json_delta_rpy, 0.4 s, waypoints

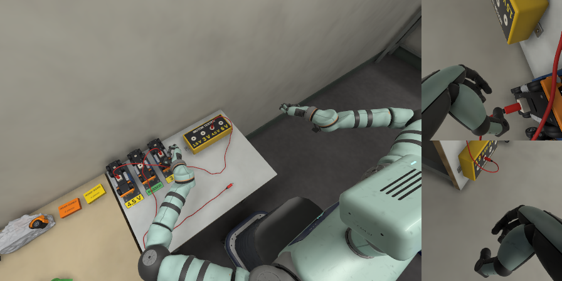R 500 -358 1000, 76 -48 -43, 55 84 3, 17, tips 14 19 90, 14 60 92, 5 37 63. L 650 228 916, 72 44 -53, -59 79 -14, 17, tips 14 -19 90, 14 -60 91, 5 -36 63. Base. Camera 229 294 1744, 38 -29 -88, -58 -81 1

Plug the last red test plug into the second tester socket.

{"right": {"position": {"x": 0.1, "y": -0.1, "z": -0.1}, "rotation": {"roll": 0.1, "pitch": 0.0, "yaw": 0.0}, "thumb": {"thumb_x": 0.3, "thumb_y": -0.7, "thumb_z": 0.2}, "index": {"index_x": 0.1, "index_y": 0.3, "index_z": -0.1}, "middle": {"middle_x": 0.0, "middle_y": 0.0, "middle_z": -0.1}}, "left": {"position": {"x": -67.2, "y": -30.9, "z": 5.6}, "rotation": {"roll": -20.5, "pitch": 12.7, "yaw": 4.8}, "thumb": {"thumb_x": 0.3, "thumb_y": 0.1, "thumb_z": -0.5}, "index": {"index_x": -0.3, "index_y": -0.7, "index_z": -0.1}, "middle": {"middle_x": 0.0, "middle_y": 0.0, "middle_z": 0.1}}}
